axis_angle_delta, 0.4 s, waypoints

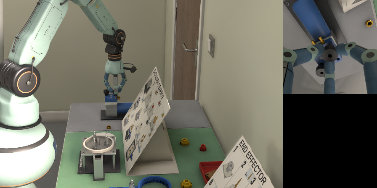R 415 185 134, 0 0 -100, -97 -23 0, 21, tips 0 -19 146, 16 9 146, -16 9 146. Base. Camera -162 -1460 878, 36 84 -40, 92 -39 0

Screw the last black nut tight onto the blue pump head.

position: -0.1 0.1 -0.1; gripper: 0.7; thumb: 0.0 0.5 -0.2; index: -0.6 -0.4 -0.3; middle: 0.6 -0.3 -0.3
base: 0.0 0.0 0.0
